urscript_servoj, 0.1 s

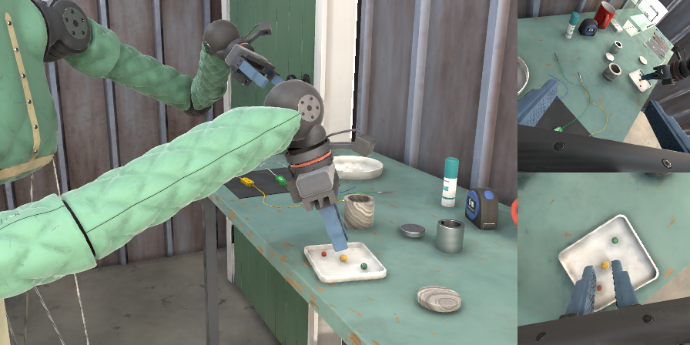R joints 59 26 -57 96 -131 94 41, 871 -45 42, 34 9 -94, 24 -97 0, 22. L joints 15 64 -8 143 48 -61 -125, 631 299 218, 81 -35 -47, -21 -92 32, 110. Torso joints 637. Camera 1069 -800 372, -39 88 -28, 92 40 0
servoj([1.0254, 0.4503, -0.9888, 1.6830, -2.2950, 1.6335, 0.7092]) # right
rq_move(205) # right
servoj([0.2657, 1.1183, -0.1345, 2.4947, 0.8316, -1.0711, -2.1754]) # left
rq_move(0) # left
set_torso([0.637])

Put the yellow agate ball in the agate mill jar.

servoj([1.0226, 0.4496, -0.9916, 1.6772, -2.2982, 1.6267, 0.7064]) # right
